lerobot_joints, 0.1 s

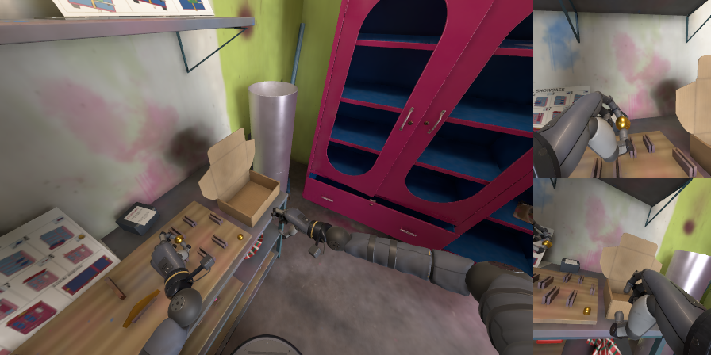R joints 46 45 -85 99 -110 -7 -172, 501 -21 986, 15 66 -73, 67 47 57, 22, tips 17 20 106, 17 72 107, 7 43 74, -10 40 66, -21 39 60. L joints -28 13 -14 126 -75 -57 115, 418 299 1023, 80 17 -58, -25 -77 -58, 10, tips 17 -29 106, 18 -64 108, 7 -45 63, -10 -43 56, -22 -41 51. Torso joints 853. Base. Camera 134 2 1570, 73 2 -68, 3 -100 0
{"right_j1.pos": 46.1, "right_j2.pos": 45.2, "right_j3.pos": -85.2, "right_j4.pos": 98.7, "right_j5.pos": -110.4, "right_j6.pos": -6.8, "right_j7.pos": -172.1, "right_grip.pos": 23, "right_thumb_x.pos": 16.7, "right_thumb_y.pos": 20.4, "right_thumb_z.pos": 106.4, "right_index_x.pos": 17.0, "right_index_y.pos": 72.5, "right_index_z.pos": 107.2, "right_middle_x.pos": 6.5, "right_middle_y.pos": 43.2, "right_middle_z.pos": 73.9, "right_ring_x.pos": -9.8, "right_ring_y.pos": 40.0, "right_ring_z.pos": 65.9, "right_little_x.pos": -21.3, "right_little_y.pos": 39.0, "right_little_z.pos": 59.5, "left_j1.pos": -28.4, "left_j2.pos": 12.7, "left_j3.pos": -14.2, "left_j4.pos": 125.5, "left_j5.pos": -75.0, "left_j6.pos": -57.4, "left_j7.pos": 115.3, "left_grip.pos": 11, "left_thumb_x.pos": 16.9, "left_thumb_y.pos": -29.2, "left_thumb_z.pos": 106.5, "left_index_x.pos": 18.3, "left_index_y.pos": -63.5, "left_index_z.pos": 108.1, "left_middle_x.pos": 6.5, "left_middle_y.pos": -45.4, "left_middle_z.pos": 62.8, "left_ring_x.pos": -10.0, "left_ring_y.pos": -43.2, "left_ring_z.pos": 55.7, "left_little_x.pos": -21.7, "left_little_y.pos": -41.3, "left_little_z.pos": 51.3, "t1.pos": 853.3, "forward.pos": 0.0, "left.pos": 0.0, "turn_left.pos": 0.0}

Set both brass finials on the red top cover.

{"right_j1.pos": 54.0, "right_j2.pos": 42.1, "right_j3.pos": -97.3, "right_j4.pos": 93.0, "right_j5.pos": -119.6, "right_j6.pos": -14.2, "right_j7.pos": -162.1, "right_grip.pos": 23, "right_thumb_x.pos": 16.8, "right_thumb_y.pos": 20.3, "right_thumb_z.pos": 106.3, "right_index_x.pos": 17.0, "right_index_y.pos": 72.6, "right_index_z.pos": 107.3, "right_middle_x.pos": 6.5, "right_middle_y.pos": 43.2, "right_middle_z.pos": 74.0, "right_ring_x.pos": -9.9, "right_ring_y.pos": 40.0, "right_ring_z.pos": 66.0, "right_little_x.pos": -21.0, "right_little_y.pos": 39.0, "right_little_z.pos": 59.6, "left_j1.pos": -28.4, "left_j2.pos": 12.8, "left_j3.pos": -14.2, "left_j4.pos": 125.7, "left_j5.pos": -74.9, "left_j6.pos": -57.4, "left_j7.pos": 115.2, "left_grip.pos": 0, "left_thumb_x.pos": 17.6, "left_thumb_y.pos": -34.7, "left_thumb_z.pos": 104.0, "left_index_x.pos": 18.9, "left_index_y.pos": -55.0, "left_index_z.pos": 104.2, "left_middle_x.pos": 6.6, "left_middle_y.pos": -45.0, "left_middle_z.pos": 63.2, "left_ring_x.pos": -10.4, "left_ring_y.pos": -42.7, "left_ring_z.pos": 55.6, "left_little_x.pos": -21.3, "left_little_y.pos": -41.3, "left_little_z.pos": 51.4, "t1.pos": 853.2, "forward.pos": 0.0, "left.pos": 0.0, "turn_left.pos": 0.0}
